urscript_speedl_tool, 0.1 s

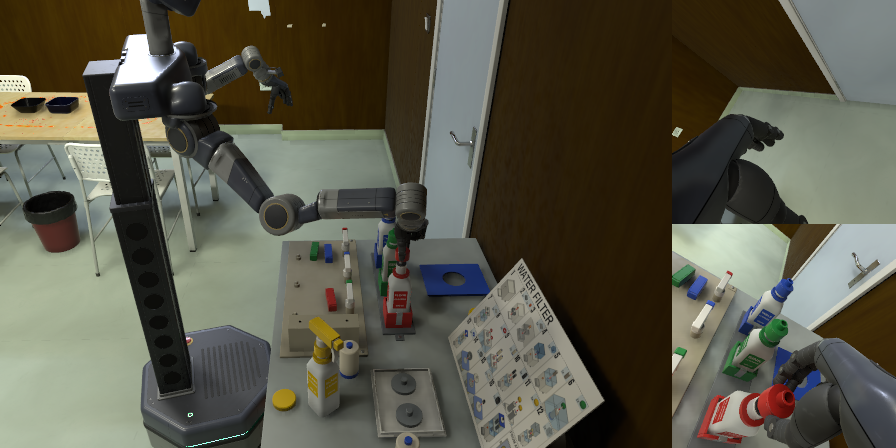R 172 751 1068, 0 100 0, 20 0 98, 30, tips 15 22 124, 24 67 125, 6 67 125, -10 43 56, -22 42 51. L -218 673 1931, 0 100 0, -59 0 -81, 96, tips 15 12 123, 21 -106 124, 4 -106 125, -13 -107 122, -28 -104 102. Base. Camera 986, 0 53 85, 100 0 0

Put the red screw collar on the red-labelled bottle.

speedl(in_tool([-0.003, 0.000, 0.055, -0.04, 0.09, -0.02]), a=5) # right
rq_move(214) # right
set_thumb([-0.009, -0.009, 0.000]) # right
set_index([0.008, 0.010, 0.001]) # right
set_middle([0.000, 0.000, 0.000]) # right
set_ring([0.000, 0.000, 0.000]) # right
set_little([0.000, 0.000, 0.000]) # right
speedl(in_tool([0.000, 0.000, 0.000, 0.00, 0.00, 0.00]), a=5) # left
rq_move(0) # left
set_thumb([0.000, 0.000, 0.000]) # left
set_index([0.000, 0.000, 0.000]) # left
set_middle([0.000, 0.000, 0.000]) # left
set_ring([0.000, 0.000, 0.000]) # left
set_little([0.000, 0.000, 0.000]) # left
set_base([0.000, 0.000, 0.00])
